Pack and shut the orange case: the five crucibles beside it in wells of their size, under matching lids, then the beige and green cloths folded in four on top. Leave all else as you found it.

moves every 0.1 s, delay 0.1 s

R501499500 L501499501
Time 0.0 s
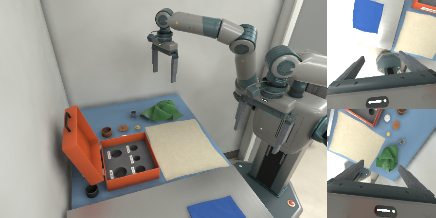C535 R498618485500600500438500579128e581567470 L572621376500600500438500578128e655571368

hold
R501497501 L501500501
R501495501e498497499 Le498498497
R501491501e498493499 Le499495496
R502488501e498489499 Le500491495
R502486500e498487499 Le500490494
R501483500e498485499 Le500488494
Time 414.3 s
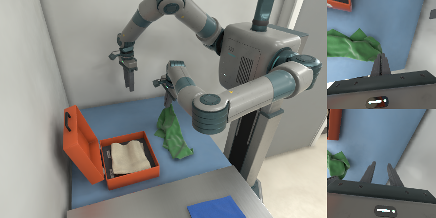C535 R452648507500600500447500584044e503527464 L503658480489593535450464579003e531592375

L506525520494513503500
L505524519494514503500
L506524518494514502500
L505523517493514502500
L506523517493514502500
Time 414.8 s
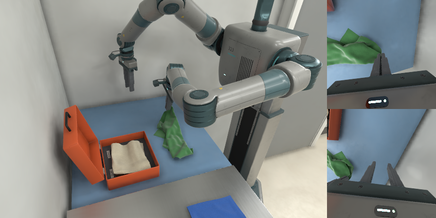C535 R452648507500600500447500584044e503527464 L504668488491595529467469589003e526595386

L505522517493514503500
L505522516493514503500
L505521515493514502500
L505520514493515501500
L505517513493515501500
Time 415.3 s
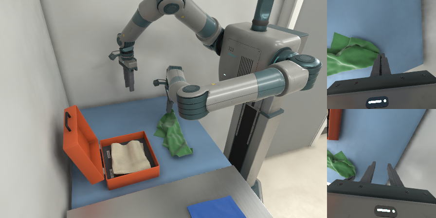C535 R452648507500600500447500584044e503527464 L506677494493597522485477596003e522597397

L505515511493514501500
L505512510493513501500
L504509508494510500500
L503506505496508500500
hold
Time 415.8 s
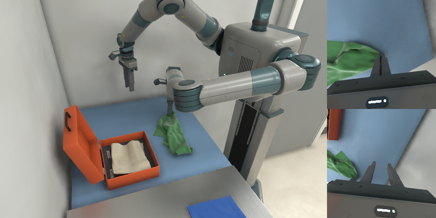C535 R452648507500600500447500584044e503527464 L507684499496599514503486599003e520598408

L502501501
hold
hold
hold
L501500500499500500510
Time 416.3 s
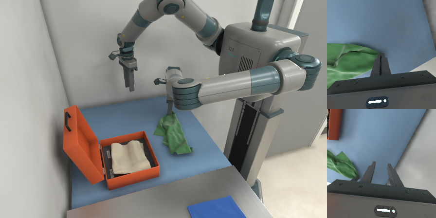C535 R452648507500600500446500584044e503527464 L508684500496599512507488599003e519598410

L501499500499500500505
L501499500500500500514
hold
hold
hold
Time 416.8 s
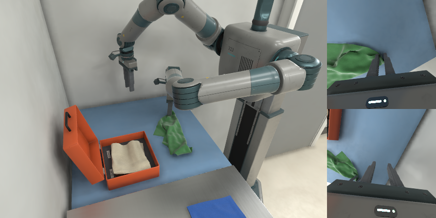C535 R452648507500600500447500584044e503527464 L508685500496599512507488599017e519598410

L501499500500500500507
hold
L502497499
L502492499
L502485498500500501505
